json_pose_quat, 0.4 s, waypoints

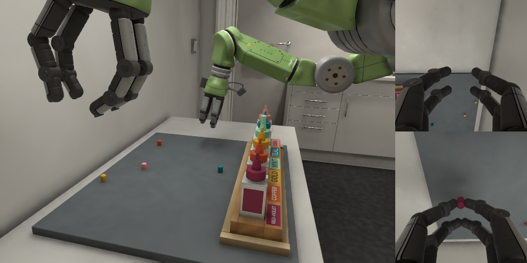R 585 -221 104, 21 1 -98, -1 100 1, 8, tips 18 -12 146, 18 12 146, -18 6 144, -18 -6 144. L 596 383 297, 23 8 -97, 97 4 24, 33, tips 18 24 147, 18 -24 147, -18 -24 146, -18 24 147. Base. Camera 403 651 355, 23 -92 -31, -97 -25 2
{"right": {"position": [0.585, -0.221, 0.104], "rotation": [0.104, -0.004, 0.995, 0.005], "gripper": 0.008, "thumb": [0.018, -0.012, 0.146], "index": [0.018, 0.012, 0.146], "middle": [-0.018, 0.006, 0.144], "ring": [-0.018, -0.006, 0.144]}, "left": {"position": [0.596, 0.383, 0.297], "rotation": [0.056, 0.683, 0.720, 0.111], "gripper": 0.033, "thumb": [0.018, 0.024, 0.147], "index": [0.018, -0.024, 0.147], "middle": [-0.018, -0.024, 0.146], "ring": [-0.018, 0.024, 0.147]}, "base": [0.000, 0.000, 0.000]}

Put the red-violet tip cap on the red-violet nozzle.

{"right": {"position": [0.537, -0.094, 0.159], "rotation": [0.100, -0.004, 0.995, 0.007], "gripper": 0.000, "thumb": [0.018, -0.004, 0.143], "index": [0.018, -0.001, 0.141], "middle": [-0.018, -0.001, 0.141], "ring": [-0.018, 0.001, 0.141]}, "left": {"index": [0.018, -0.025, 0.147]}}
